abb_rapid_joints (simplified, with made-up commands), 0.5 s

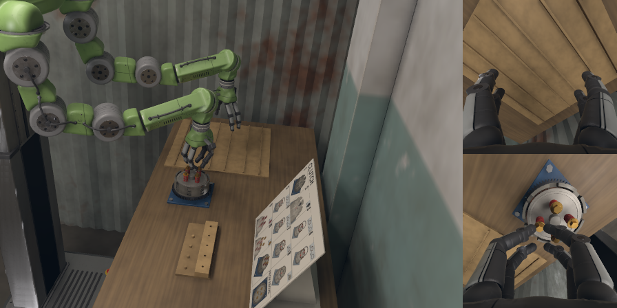R joints -23 12 54 41 132 139 -70, 531 17 102, -7 7 -100, -75 -66 1, 11, tips 18 -13 147, 18 14 147, -18 14 146, -18 -14 147. L joints 16 19 53 33 49 -133 -11, 593 342 121, 0 0 -100, -71 71 0, 126, tips 18 76 146, 18 -76 146, -18 -71 147, -18 72 147. Torso joints 776. Base. Camera 716 -1354 975, -4 86 -51, 99 9 8
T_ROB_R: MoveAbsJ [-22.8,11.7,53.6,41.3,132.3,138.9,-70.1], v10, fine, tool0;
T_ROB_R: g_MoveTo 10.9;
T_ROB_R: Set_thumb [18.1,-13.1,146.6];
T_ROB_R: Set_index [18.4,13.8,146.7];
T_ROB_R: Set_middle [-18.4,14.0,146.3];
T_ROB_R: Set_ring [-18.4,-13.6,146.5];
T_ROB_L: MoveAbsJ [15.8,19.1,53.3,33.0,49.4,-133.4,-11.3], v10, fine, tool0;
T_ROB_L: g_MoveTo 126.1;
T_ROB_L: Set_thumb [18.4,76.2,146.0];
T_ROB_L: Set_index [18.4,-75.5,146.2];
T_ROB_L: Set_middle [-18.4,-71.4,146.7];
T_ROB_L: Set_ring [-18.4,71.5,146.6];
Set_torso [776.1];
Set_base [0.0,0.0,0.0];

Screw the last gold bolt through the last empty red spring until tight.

T_ROB_R: MoveAbsJ [-22.8,11.7,53.5,41.3,132.3,138.8,-70.0], v10, fine, tool0;
T_ROB_R: g_MoveTo 9.5;
T_ROB_R: Set_thumb [18.1,-13.3,146.7];
T_ROB_R: Set_index [18.4,12.1,146.8];
T_ROB_R: Set_middle [-18.4,5.9,146.4];
T_ROB_R: Set_ring [-18.4,-3.7,146.6];
T_ROB_L: Set_thumb [18.4,75.7,146.0];
T_ROB_L: Set_index [18.4,-76.3,145.7];
T_ROB_L: Set_middle [-18.4,-71.1,146.8];
T_ROB_L: Set_ring [-18.4,71.9,146.7];
